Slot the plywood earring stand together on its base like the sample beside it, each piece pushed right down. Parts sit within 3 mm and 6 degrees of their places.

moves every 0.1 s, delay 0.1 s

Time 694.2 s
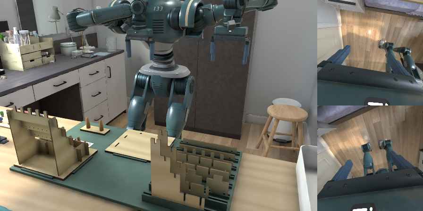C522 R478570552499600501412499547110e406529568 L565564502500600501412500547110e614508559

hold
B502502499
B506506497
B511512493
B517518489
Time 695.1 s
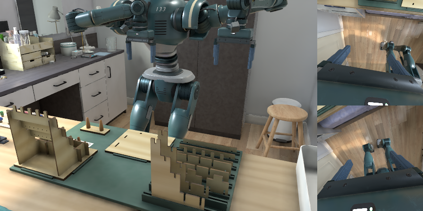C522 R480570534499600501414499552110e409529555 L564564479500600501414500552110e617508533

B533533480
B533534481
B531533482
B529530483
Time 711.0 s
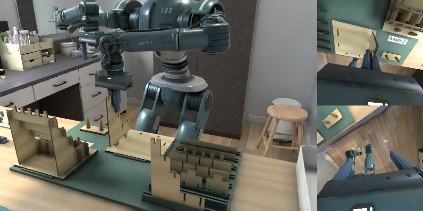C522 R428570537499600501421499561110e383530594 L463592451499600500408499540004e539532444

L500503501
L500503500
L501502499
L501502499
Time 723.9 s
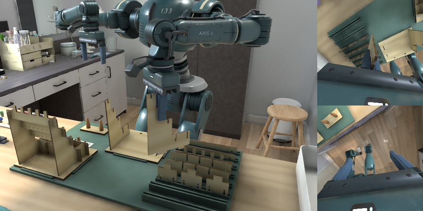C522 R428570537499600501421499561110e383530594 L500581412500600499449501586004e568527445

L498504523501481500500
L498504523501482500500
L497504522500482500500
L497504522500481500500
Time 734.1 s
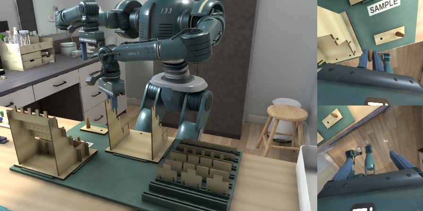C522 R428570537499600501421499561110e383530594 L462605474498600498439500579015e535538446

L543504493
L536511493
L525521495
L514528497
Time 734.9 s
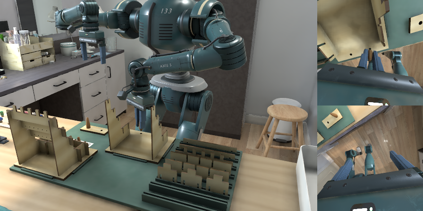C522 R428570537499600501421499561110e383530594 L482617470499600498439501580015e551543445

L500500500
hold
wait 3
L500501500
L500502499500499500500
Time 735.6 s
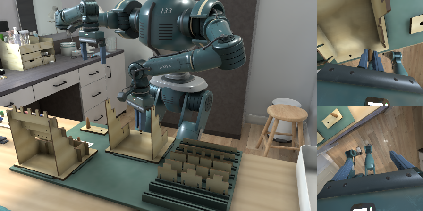C522 R428570537499600501421499561110e383530594 L482618470499600498439501579015e551543445

L500502499
L500502500501500500500
L500504500
L500505500
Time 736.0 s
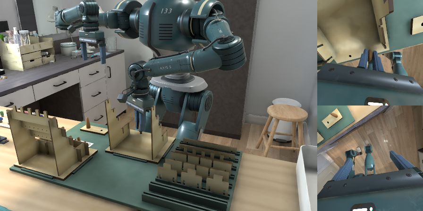C522 R428570537499600501421499561110e383530594 L482619470499600499439500579015e551543445

L500506500
L500506500
hold
hold
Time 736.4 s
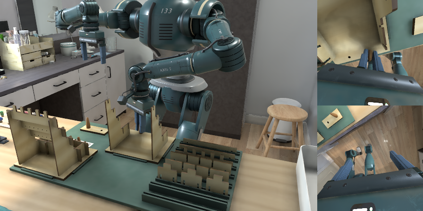C522 R428570537499600501421499561110e383530594 L482620470499600499439500579015e551544445

hold
L500505500
L501507500
L501508500
L501509500
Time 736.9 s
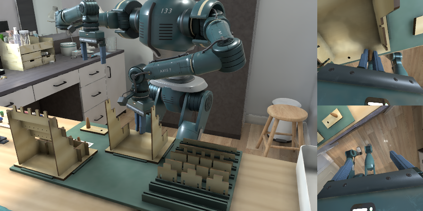C522 R428570537499600501421499561110e383530594 L482621470499600499439500579015e551545445

hold
hold
L501505500
L501501500500500500516
L501500500
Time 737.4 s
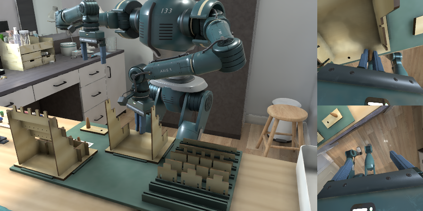C522 R428570537499600501421499561110e383530594 L482621470498600498439500579015e551545445

hold
hold
hold
hold
L501491500
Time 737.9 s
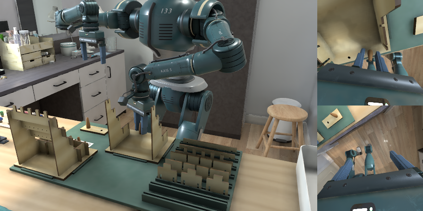C522 R428570537499600501421499561110e383530594 L482621470498600498439500579031e551545445

L500481500
L499471500
L499466501e501480497
L492468503e493483498
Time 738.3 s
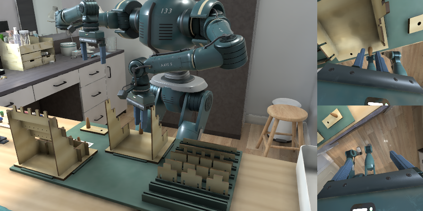C522 R428570537499600501421499561110e383530594 L482611470498600498439500579031e552539444

L483476504e484489499
L470488507
L459497510
L452501512
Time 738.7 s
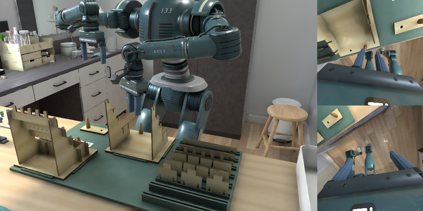C522 R428570537499600501421499561110e383530594 L472603473498600498439500579031e539536445

L449502512
L448502512500500500500
L448502512
L451502512e456501522
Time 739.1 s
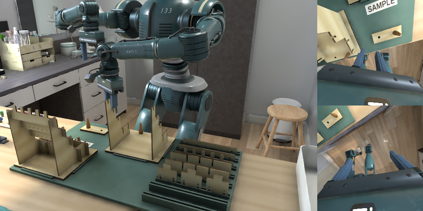C522 R428570537499600501421499561110e383530594 L450603478499600498439501579031e517539452

L456503510e460499523
L466505507
L477507505
L488511502
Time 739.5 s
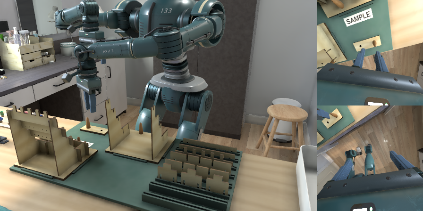C522 R428570537499600501421499561110e383530594 L433605482499600498439501579031e503540461

L496514500
L500509499
L500503500
hold
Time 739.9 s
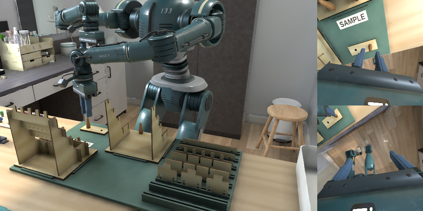C522 R428570537499600501421499561110e383530594 L431609483499600498439501579031e503542462

hold
hold
L500507500
L499514500
L499521500
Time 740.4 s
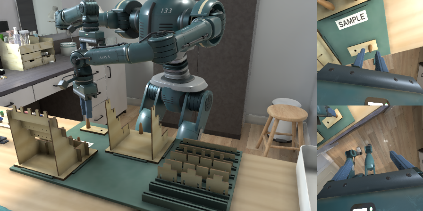C522 R428570537499600501421499561110e383530594 L430612483499600498439501579031e502543462

L500523499
L500519499
L500513500
L500507500
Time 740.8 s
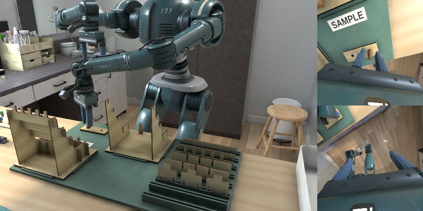C522 R428570537499600501421499561110e383530594 L430620482499600498439501579031e502548464

hold
hold
L500500500500500500470
hold
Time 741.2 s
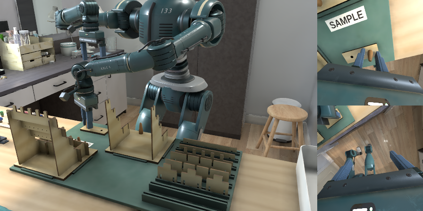C522 R428570537499600501421499561110e383530594 L430621482499600498439501579020e502548464

hold
hold
hold
hold
L500492501
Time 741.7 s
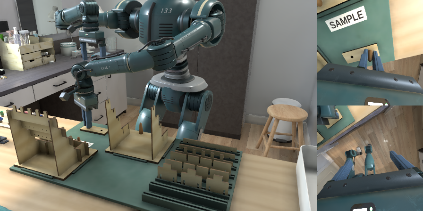C522 R428570537499600501421499561110e383530594 L430621482499600498439501579015e502548464

L500483501
L501474500e502484494
L505469499e503481492
L512474497
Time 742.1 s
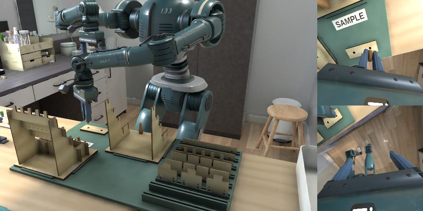C522 R428570537499600501421499561110e383530594 L431611482499600498439501579015e503542462

L521482495
L532490491
L541496488
L546498487e541494478
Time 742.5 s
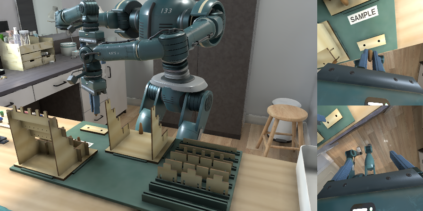C522 R428570537499600501421499561110e383530594 L444605479498600498439501579015e515540453

L548499487501500499500
L548499487
L549499487
L549499487
